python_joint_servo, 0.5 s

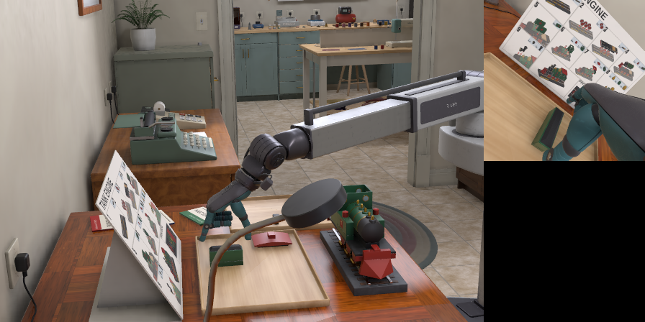R joints -21 86 329 -21 -55 36, 905 279 77, 0 0 -100, 99 -13 0, 62, tips 15 -8 122, 15 101 119, 7 36 87, -9 32 78, -18 32 70. Torso joints 586. Base. Camera 1175 1698 659, -21 -94 -26, -97 23 -3
arm.servo_j([-0.371, 1.494, 0.329, -0.372, -0.956, 0.631])
arm.gripper.move(0.062)
arm.move_thumb(0.015, -0.008, 0.122)
arm.move_index(0.015, 0.101, 0.119)
arm.move_middle(0.007, 0.036, 0.087)
arm.move_ring(-0.009, 0.032, 0.078)
arm.move_little(-0.018, 0.032, 0.070)
torso.move(0.586)
base.move(0.000, 0.000, 0.000)

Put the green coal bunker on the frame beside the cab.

arm.servo_j([-0.371, 1.471, 0.330, -0.379, -0.933, 0.643])
arm.move_index(0.015, 0.102, 0.119)
arm.move_middle(0.007, 0.036, 0.086)
arm.move_little(-0.018, 0.033, 0.070)
